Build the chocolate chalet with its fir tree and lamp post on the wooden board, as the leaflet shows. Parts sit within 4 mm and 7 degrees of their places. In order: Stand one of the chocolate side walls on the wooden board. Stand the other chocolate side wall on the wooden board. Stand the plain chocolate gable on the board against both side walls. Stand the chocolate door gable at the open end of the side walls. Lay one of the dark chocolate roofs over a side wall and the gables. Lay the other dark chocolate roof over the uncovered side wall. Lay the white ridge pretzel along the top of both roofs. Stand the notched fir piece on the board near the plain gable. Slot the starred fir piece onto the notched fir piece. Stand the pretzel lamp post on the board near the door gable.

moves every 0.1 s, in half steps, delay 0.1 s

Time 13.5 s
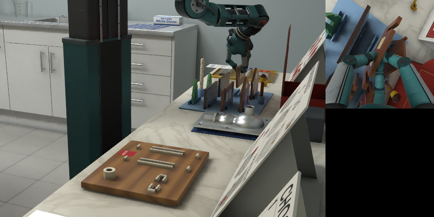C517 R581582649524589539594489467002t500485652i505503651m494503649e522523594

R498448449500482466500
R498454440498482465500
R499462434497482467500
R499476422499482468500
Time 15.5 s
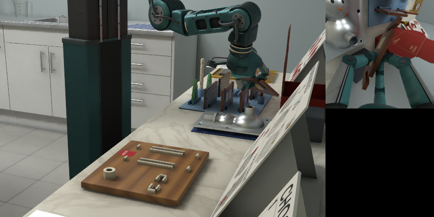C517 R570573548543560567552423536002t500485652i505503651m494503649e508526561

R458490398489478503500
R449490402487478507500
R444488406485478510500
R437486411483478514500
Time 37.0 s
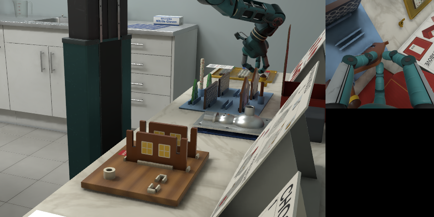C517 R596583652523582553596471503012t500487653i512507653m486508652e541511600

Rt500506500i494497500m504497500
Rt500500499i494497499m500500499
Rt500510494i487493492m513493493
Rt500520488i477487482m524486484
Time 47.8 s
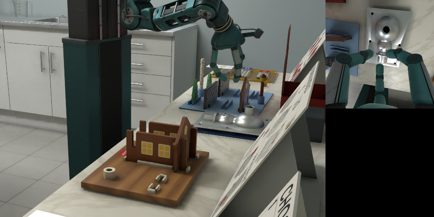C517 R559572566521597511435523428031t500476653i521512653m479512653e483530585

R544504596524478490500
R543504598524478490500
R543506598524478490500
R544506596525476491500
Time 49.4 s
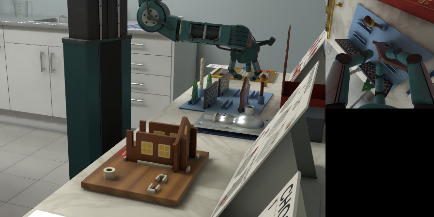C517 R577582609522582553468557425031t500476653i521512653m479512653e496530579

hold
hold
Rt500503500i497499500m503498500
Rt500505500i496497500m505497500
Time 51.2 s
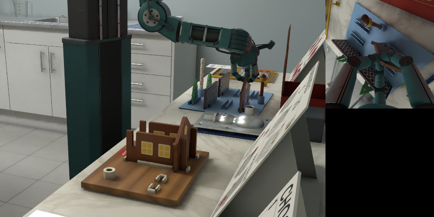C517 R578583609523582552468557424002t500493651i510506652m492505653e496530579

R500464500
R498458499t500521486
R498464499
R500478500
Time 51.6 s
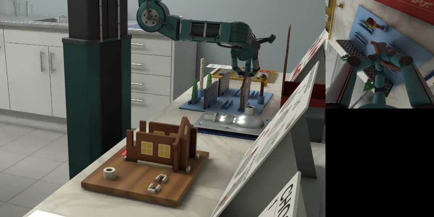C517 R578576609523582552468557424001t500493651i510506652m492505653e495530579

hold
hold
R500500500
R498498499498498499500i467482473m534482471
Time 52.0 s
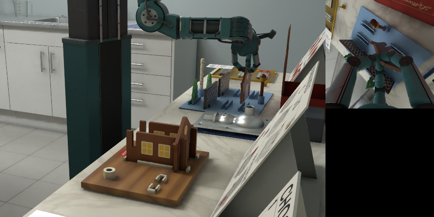C517 R578575609523582552468557424001t500493651i510506652m492505653e495530579

R498490495489492494500i467482473m534482471
R495482488477484488500i467483473m534482471
R493472476461476479500i467483473m534482471
R489464462449468472500i467483473m534482471
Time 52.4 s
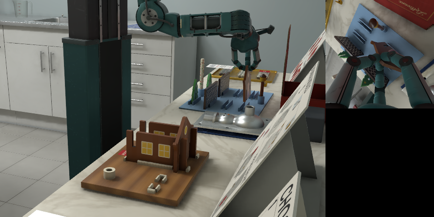C517 R577571606525588541482546413001t500493651i510506652m492505653e494530580

R486462447444464470500i467483473m534482471
R481466435440462468500i467483473m534482471
R479472425439460469500i467483472m534483471
R477476417437460473500i467483472m534483471
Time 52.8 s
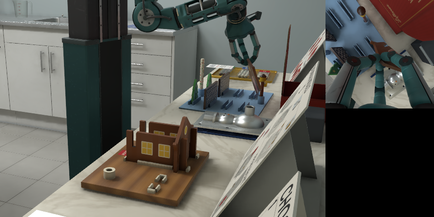C517 R573564592539592510514505401001t500493651i510506652m492505653e491531580

R474486409438458476500i467483473m534483471
R472498405437458477500i467483473m534483471
R469510401440456481500i466483473m534483471
R466518400443456487500i466483473m534483471
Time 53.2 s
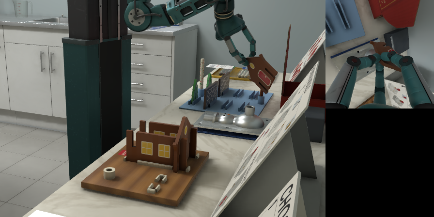C517 R568563572555582485540458418001t500493651i510506652m492505653e483530582

R461520399447456494500t500520487i466483473m535483471
R460516401450456500500i466484472m535483470
R455512403453454507500i466484472m535483470
R449506404455454512500i466484472m535483470
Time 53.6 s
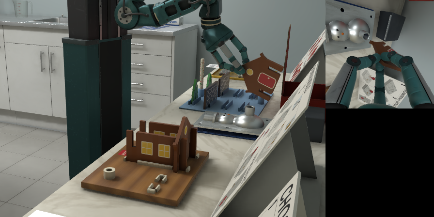C517 R559566550563574477561435455001t500493651i510506652m492505653e478530587

R440500409458456518500i466484472m535483471
R433494414463458523500i466484472m535483471
R427486420467458528500i466484472m535484471
R425482425469458533500i466484472m535484471
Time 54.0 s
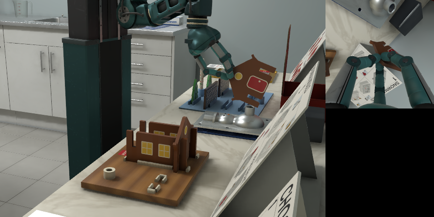C517 R545565532558578477579439496001t500493651i510506652m492505653e480530589

R423480429471460537500i466484472m535484471
R421478432472462539500i466484472m535484471
R420478434473462542500i466484472m535484471
R417480435476460544500i466484472m535484470
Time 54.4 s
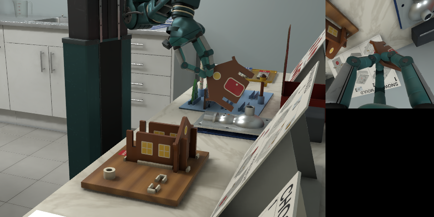C517 R527560518542587476589466531001t500493651i510506652m492505653e484530588

R417480435477460547500i466484472m535484470
R418482433475460550500i465484472m535484470
R420486434474458552500i465484471m535484470
R422490435475456555500i465484471m535484470
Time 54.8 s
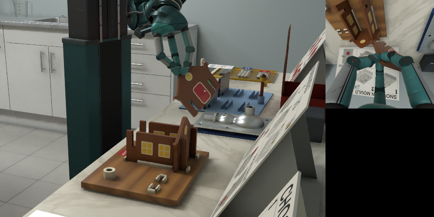C517 R509556504518594470580504559001t500493651i510506652m492505653e486530586

R425494437475454559500i465484471m536484470
R434500442475454559500t500519487i465484471m536484470
R448506454478458554500i465484472m536484470
R463510467480464546500i465484471m536484469
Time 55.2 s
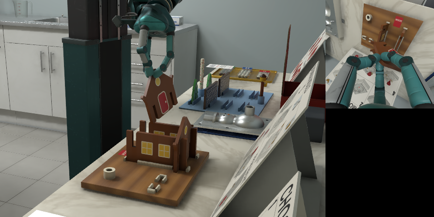C517 R494556492491590457548542577001t500493651i510505652m492505653e486530590

R479510480486472534500t500519488i465484471m536484470
R491510488491480520500i465484471m536484470
R496506495494490511500i465484471m536484470
Ri465484471m536484470
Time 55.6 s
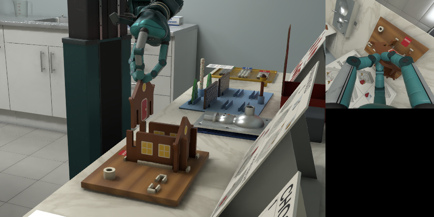C517 R490557489482584449528554579001t500493651i510505652m492505653e485529595

Ri465484471m536484470
R500500500i465485471m536484469
R500502500i465485471m536484469
R497512501501500498500i465485471m536484469
R497520501504500497500i465485471m536484469
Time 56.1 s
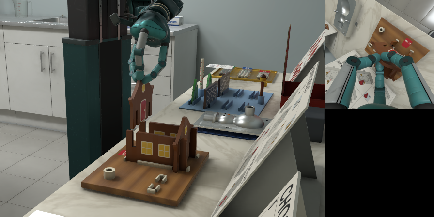C517 R490558489482584448527555579001t500493651i509505652m492505653e485529595

R497522501i465485471m536484469
R500520500i464485470m536484469
R499524502i464485470m536484469
R500530500i464485471m536484469
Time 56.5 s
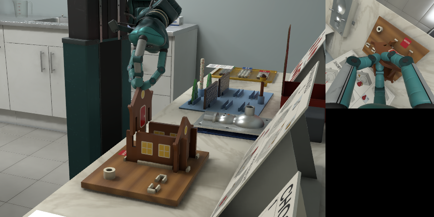C517 R490563489483585450528553580001t500493651i509505652m492505653e485529595

R500534500i464485471m537484469
R500534500t500518488i464485470m537484468
R500534500i464485470m537484468
R500534500t500518489i464485470m537484469
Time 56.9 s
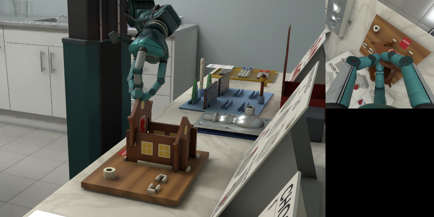C517 R490570489483585450528553580001t500493651i509505652m492505653e485529595

R500534500i464485471m536484469
R501534503i464485471m537484469
R501532503i464485470m537484468
R500528500i464485470m537484468
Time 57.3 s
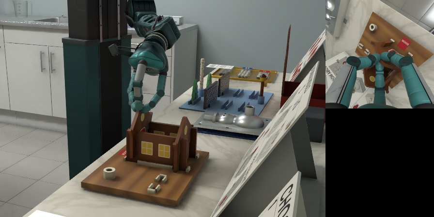C517 R490578489483585450528553580001t500493651i509505652m492505653e485529595

R500518500i464485471m537484469
Ri464485471m537485469
Ri464485471m536485469
Ri464485471m536485469
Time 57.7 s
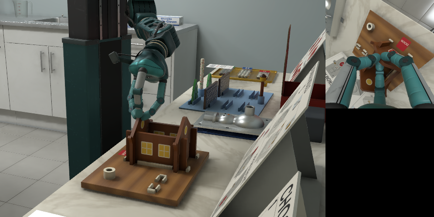C517 R490580489483584449528554580003t500492652i510506653m491505653e485529594

Rt500514492i472487480m529487479
Rt500505498i489496495m511496495
Rt500499500i501500500m499500500
hold
Rt500499499i501501499m499501499
Rt500498499i501501499m499501499
Rt500494500i504502500m495503500
Rt500490501i507504500m492505500
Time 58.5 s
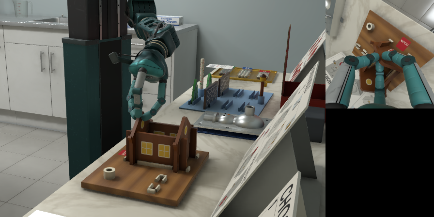C517 R490581489483585450528553580010t500488651i513507652m488507653e485529594

R500500500i505503500m494504499
Rt500496501i502501500m497501500
R500496500t500497500i502501500m498501500
R502480505t500497500i502501500m498501500
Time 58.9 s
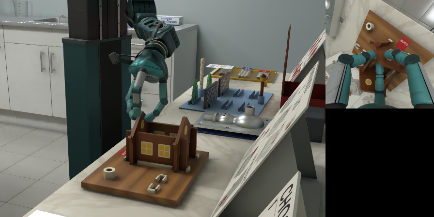C517 R490580489483585450528553580024t500480652i518510652m482510653e485529594

R506464510
R516458517504496505500
R528462524510492510500t500498500i502501500m498501500
R553472537517486514500
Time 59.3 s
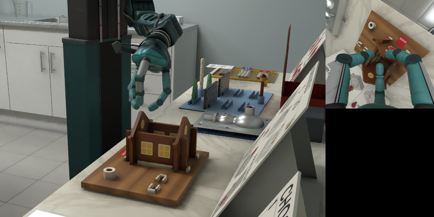C517 R493573493482586452524551582028t500477652i520511652m481511652e483529596

R574482549522482514500
R582490558524480515500
R583498565522478514500
R578504574521478511500
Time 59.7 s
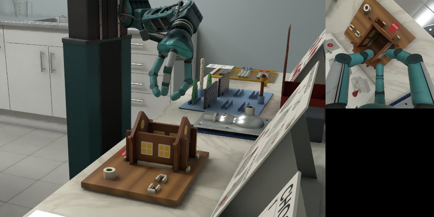C517 R510570505478590463506539592031t500476652i521512652m479512652e479529592

R571506579519478508500
R566506584517476507500
R560510587517476507500
R553512592518474505500
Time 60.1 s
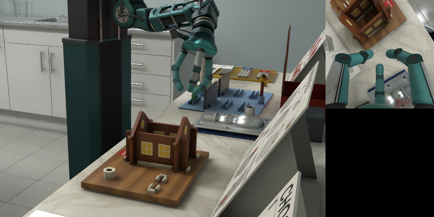C517 R524572523478593470488528595031t500476652i521512652m479512652e476529587

R549512595516474504500
R543510598515474501500
R537512600515474501500
R532514601514472499500
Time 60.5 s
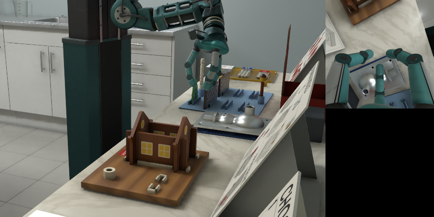C517 R534574543481595475469518593031t500476652i521512652m479512652e474529582

R528514604514472499500
R524514604514470499500
R524512604514470499500
R520514606514470499500
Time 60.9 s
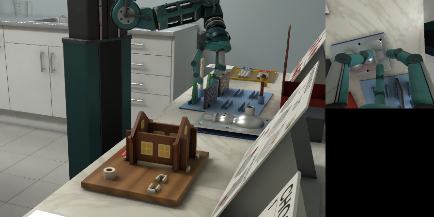C517 R540576566487597480449511585031t500476652i521512652m479512652e474529577

R518514605514470499500
R515514606515470497500
R517512607515470497500
R515514606514470496500
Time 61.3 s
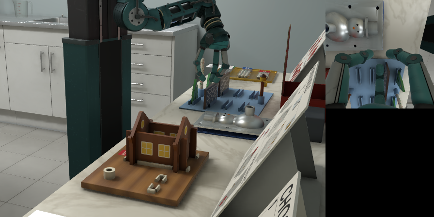C517 R543579588492599486431504572031t500476652i521512652m479512652e480530575

R514516605514468496500
R512518604515466497500
R512518600515468497500
R507518583514470496500
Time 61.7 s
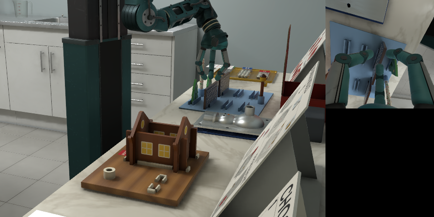C517 R546583610497600494416501554031t500476652i521512652m479512652e486530577

R505518562512472495500
R503516540509480496500
R504512522506488497500
R501506510505494498500
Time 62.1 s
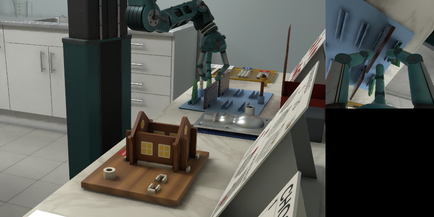C517 R547586620500600499408500540031t500476652i521512652m479512652e487530578

hold
hold
R500500500500500500500
R500502500
R500518500
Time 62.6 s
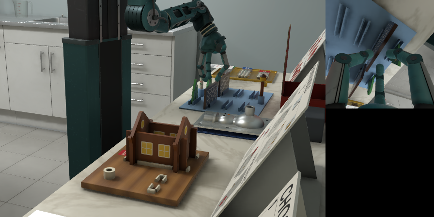C517 R547586621500600500408500539031t500476652i521512652m479512652e487530578

R499536502t500502500i498499500m502499500
R497542501498500499500t500504500i496498500m504498500
R499534502i496498500m504498500
R500520500500500500500t500504500i496497500m504498500
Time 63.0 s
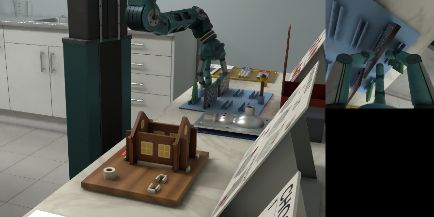C517 R547594621500600499408501539024t500479652i518510652m482510652e487530578

Rt500504500i496497500m504498500
Rt500504500i496497500m504498500
Rt500504500i495497500m504497500
R500500500t500504500i495497500m504497500
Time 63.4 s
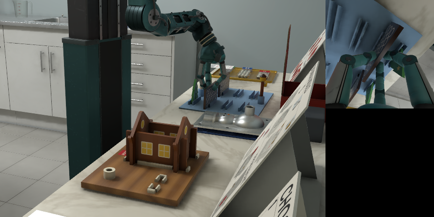C517 R547595621500600500408500539014t500484652i513508653m487508653e487530578

Rt500499500i495497500m505497500
Rt500499500i500500499m505497500
Rm506497499
Rm506497499
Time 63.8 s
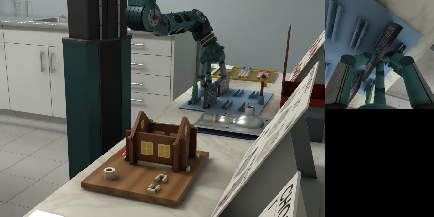C517 R547595621500600500408500539010t500483653i511506652m491505653e487530578

R500496500t500506498i493496497m508495496
R500480500t500518491i478487486m521488484
R500464500t500528482i468482473m532482470
R500458500t500531479i470482472m534480466
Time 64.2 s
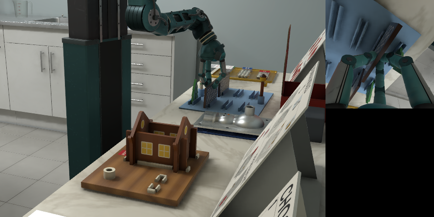C517 R547591621500600500408500539001t500484652i505503649m495503651e487530578

R500464500i471483472m531482469
R500478500t500531480m531482469
hold
hold
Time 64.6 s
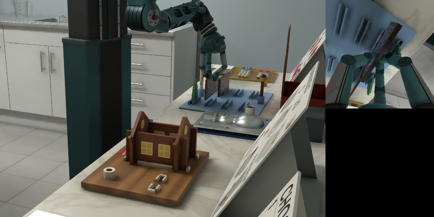C517 R547586621500600500408500539000t500484652i504502649m496502650e487530578

hold
R499486493496506500500
R501470482490514497500
R503454465484520496500
R502444449480526496500
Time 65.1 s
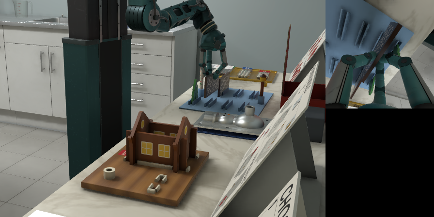C517 R547582618501600495411503545000t500484652i504502649m496502650e488530579

R500442429477530497500
R497448412477532497500
R494462401478532495500
R493474394478532495500
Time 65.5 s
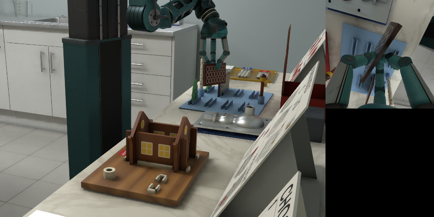C517 R547570602501598479423514562000t500484652i504502649m496502650e487530578

R491482391478532495500
R489486390478530495500
R486490390478530495500
R486494388478530495500
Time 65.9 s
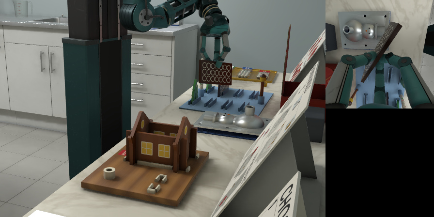C517 R544567578498594465439527575000t500484652i504502649m496502650e481530575

R486494388478530495500
R485494389476528494500
R482496390476528494500
R479496391478528495500
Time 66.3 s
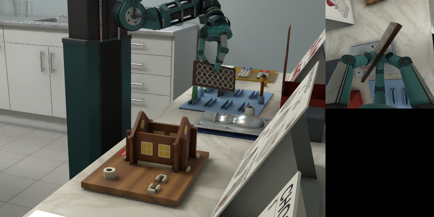C517 R541565555492588452458540581000t500484652i504502649m496502650e475529576

R476496389478528495500
R473496390478528495500
R469498393477526492500
R466498395477526492500
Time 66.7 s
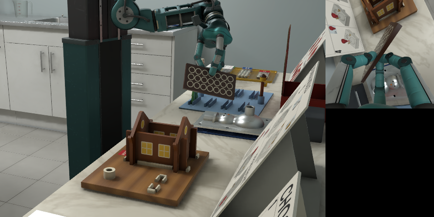C517 R535564531484580443477553581000t500484652i504502649m496502650e474529582

R459498396477524492500
R453498397477524492500
R446502403478522490500
R441506407481520490500
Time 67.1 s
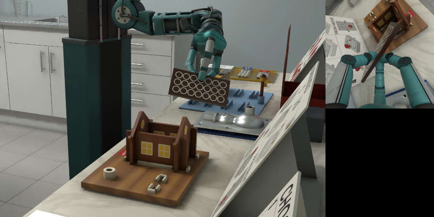C517 R525564509477572435495566575000t500484652i504502649m496502650e477529586

R437512411481520490500
R433520418479520489500
R434534433482518488500
R442546451486516488500
